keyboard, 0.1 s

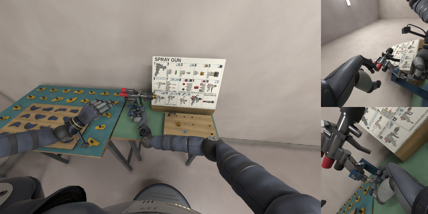R -179 518 434, -86 -4 50, 50 0 86, 0, tips 17 35 107, 20 54 107, 7 45 63, -10 43 56, -22 42 51. L -261 405 374, 49 26 83, -61 78 12, 30, tips 15 -25 125, 24 -70 125, 6 -69 126, -10 -40 66, -21 -40 59. Base. Camera 1393, 0 74 67, 100 0 0

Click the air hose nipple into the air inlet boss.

R> f3 L> x1
